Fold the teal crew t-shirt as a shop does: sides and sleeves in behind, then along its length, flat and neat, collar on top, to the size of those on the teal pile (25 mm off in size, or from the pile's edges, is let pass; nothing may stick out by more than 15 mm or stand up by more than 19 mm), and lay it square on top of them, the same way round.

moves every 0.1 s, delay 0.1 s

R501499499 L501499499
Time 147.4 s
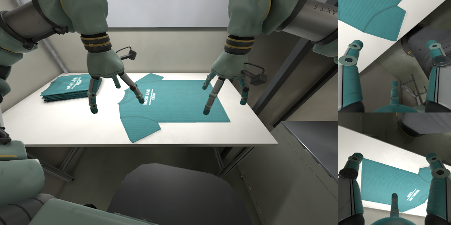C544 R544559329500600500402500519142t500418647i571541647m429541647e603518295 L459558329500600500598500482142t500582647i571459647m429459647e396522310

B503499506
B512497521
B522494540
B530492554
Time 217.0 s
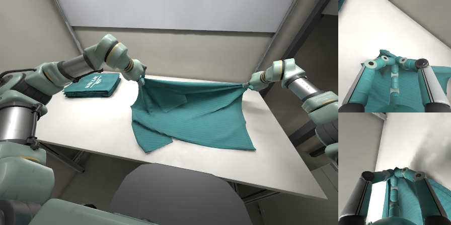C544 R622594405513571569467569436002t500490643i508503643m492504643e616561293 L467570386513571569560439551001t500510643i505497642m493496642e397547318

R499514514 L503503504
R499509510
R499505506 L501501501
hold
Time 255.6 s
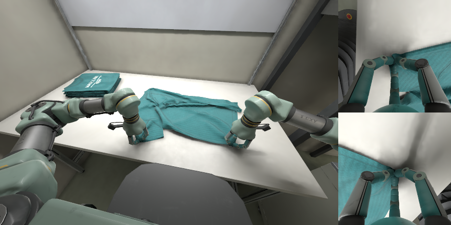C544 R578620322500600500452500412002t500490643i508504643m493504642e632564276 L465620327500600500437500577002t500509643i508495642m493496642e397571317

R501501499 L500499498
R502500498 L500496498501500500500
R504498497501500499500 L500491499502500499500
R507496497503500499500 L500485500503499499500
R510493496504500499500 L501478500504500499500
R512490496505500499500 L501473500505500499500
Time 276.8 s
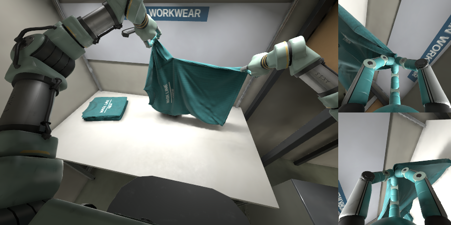C544 R602565390514560579459576450002t500490643i508504643m493504643e625554284 L481537413514560579432448552001t500509643i507496642m493496642e420526325

R492532460487500502500 L491531460486500502500
R492531459487500502500e510501488 L492531459487500502500
R492530459487500502500e510501487 L491530459487500502500
R492530459487500503500e509501488 L492530458487500503500
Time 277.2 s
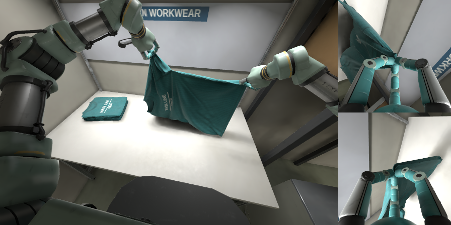C544 R600576377513571569457567439002t500491643i508504643m493504643e629554279 L479548399513571569433455559001t500509643i507496642m493496642e413528323

R492529459487500503500 L491529458487500503500
R492529458487500503500 L492529458487500503500
R492529457487500502500 L492529458487500502500
R492529457488500502500 L491529458487500502500
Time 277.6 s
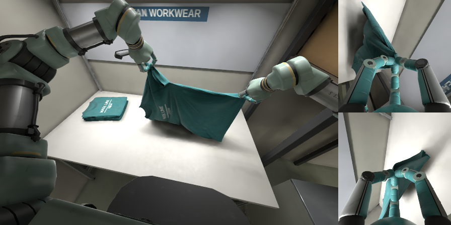C544 R597588361510582557455555429002t500491643i508504643m493504643e633556274 L476559384510582557434463565001t500509643i507496642m493496642e408529321

R491529458488500502500 L491529457488500502500
R491528458488500502500 L491528457488500502500
R491527459489500502500 L492527458489500502500
R493524461490500502500 L492525462490500502500
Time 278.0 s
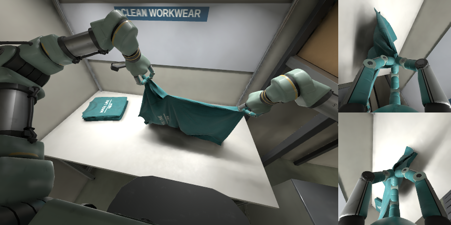C544 R595598347509588546454544423002t500491643i508504643m493504643e636558269 L473569370509588546435470570001t500509643i507496642m493497642e404532319

R493521466491500502500 L493522466491500502500
R495517471493500502500 L494517472493500501500
R495513477494500501500 L495513477494500501500
R497509484496500501500 L497509483
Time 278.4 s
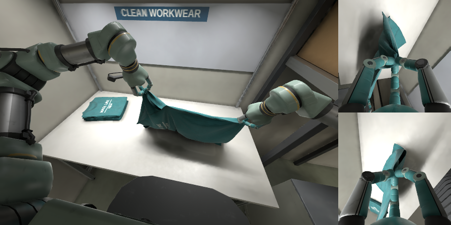C544 R593604339507592539453538420002t500491643i508504643m493504643e638560266 L471575362507592540435474572001t500509643i507496642m493497642e401534318

R497505489 L498505488497500501500
hold
R499500496499500500500
L499499498
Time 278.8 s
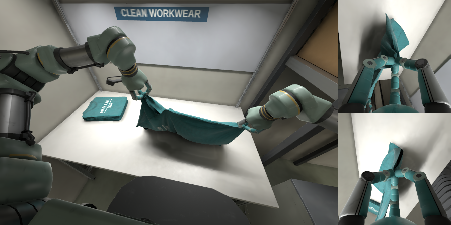C544 R592606336506593537453536419002t500491643i508504643m493504643e638560265 L471577359507593537436475573001t500509643i507496642m493497642e400534318

hold
hold
hold
hold
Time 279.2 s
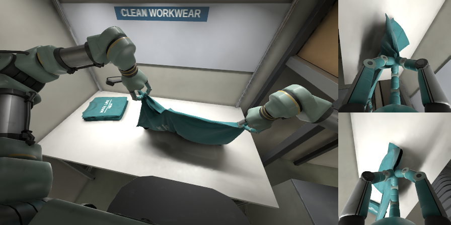C544 R592606336506593537453535419002t500491643i508504643m493504643e638560265 L471577359507593537436475573001t500509643i507496642m493497642e400534318

R500499500 L500498500
L500498501
R500499500
hold
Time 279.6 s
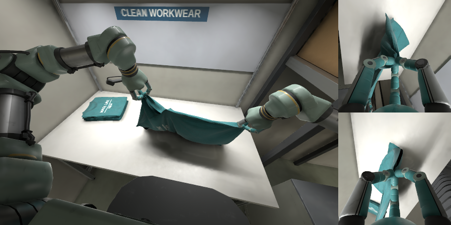C544 R593606337506593537453535419002t500491643i508504643m493504643e638560265 L471577359507593537436476573001t500509643i507496642m493497642e401534318

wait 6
R500500499 L499501498
R500506499e499508502 L499506498e501506500
R500515499e499517502 L499515498e501515500
R499525498e499526502 L499524499e501524500
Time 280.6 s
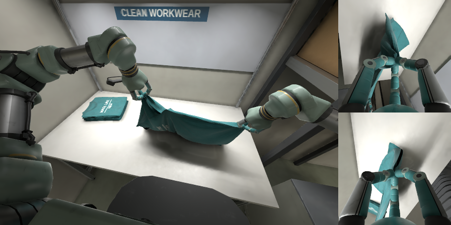C544 R593606337506593537453536419002t500491643i508504643m493504643e638561265 L471577359507593537436475572001t500509643i507496642m493497642e400535318

R499530498e499531502 L500530499e501531501
R499529499e499531502 L500530499e501531501
R500525499e499529502 L500526499e501529501
R500517499e499522502 L499517498e502522501
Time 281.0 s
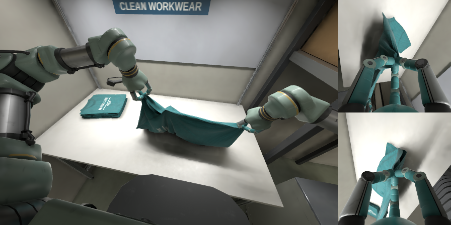C544 R593607337506593537453535419002t500491643i508504643m493504643e638561265 L471578359507593537436476573001t500509643i507496642m493497642e400534318

Le502512501
hold
hold
L500499499
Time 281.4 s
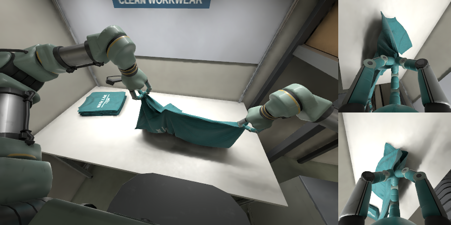C544 R593605337506593537453535419002t500491643i508504643m493504643e638560265 L471576359507593537436475572001t500509643i507496642m493497642e400533318

hold
hold
hold
hold
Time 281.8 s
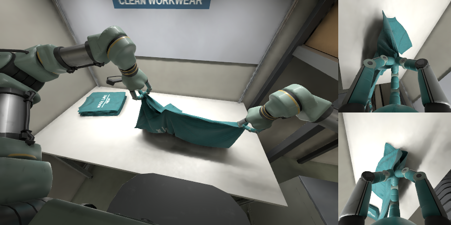C544 R593606337506593537453535419002t500491643i508504643m493504643e638560265 L471577359507593537436475573001t500509643i507496642m493497642e401534318

hold
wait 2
B494500500
B481500500
B464500500
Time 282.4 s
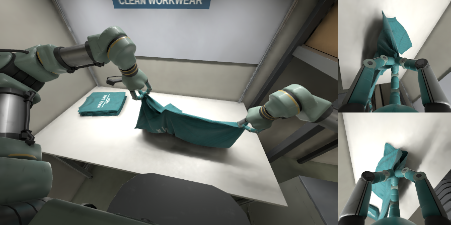C544 R592606336506593536453535419002t500491643i508504643m493504643e637560262 L471577359506593537436476573001t500509643i507496642m493497642e400534315

B452500500
B446500500
B448500500
B457500500
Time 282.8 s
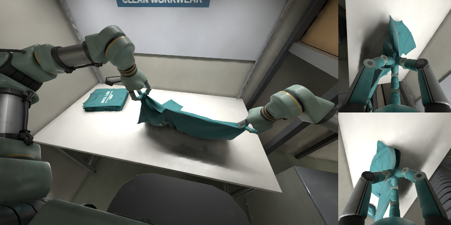C544 R593605336507592538453536419002t500491643i508504643m493504643e639560266 L471576359507592538436475572001t500509643i507496642m493497642e400534319

B473500500
hold
hold
L501502506499500500500
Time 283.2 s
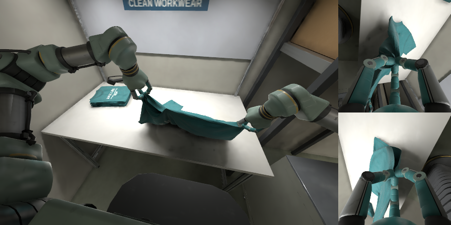C544 R593605339507593537453536419002t500491643i508504643m493504643e638561269 L471576361507592538436475572001t500509643i507496642m493497642e402534321

hold
hold
R498494491
hold
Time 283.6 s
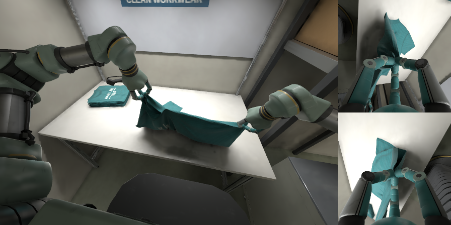C544 R592606336506593537453535419002t500491643i508504643m493504643e638560264 L471577359507593537436476573001t500509643i507496642m493497642e400534317

hold
hold
L500501502
hold
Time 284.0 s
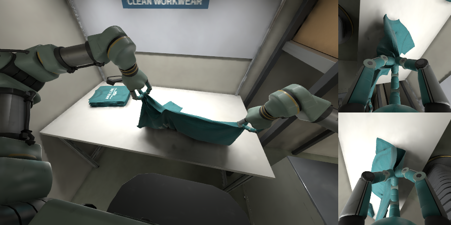C544 R593606337506593537453535419002t500491643i508504643m493504643e638560265 L471577360507593537436476573001t500509643i507496642m493497642e401534318

hold
R499498497 L499498497
hold
hold
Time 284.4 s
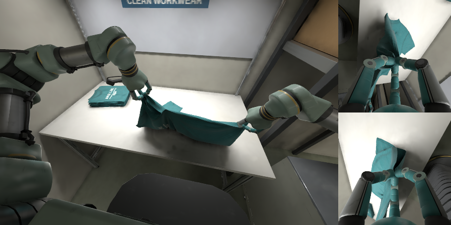C544 R592606337506593537453536419002t500491643i508504643m493504643e638560266 L471577359507593537436476573001t500509643i507496642m493497642e400534318

hold
hold
hold
hold
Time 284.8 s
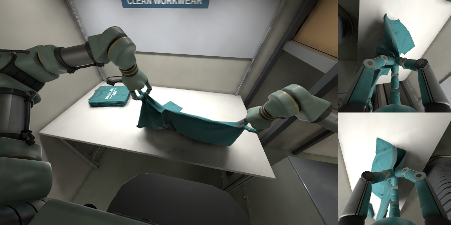C544 R592606337506593537453535419002t500491643i508504643m493504643e638560265 L471577360507593537436476573001t500509643i507496642m493497642e401534318

hold
hold
hold
hold
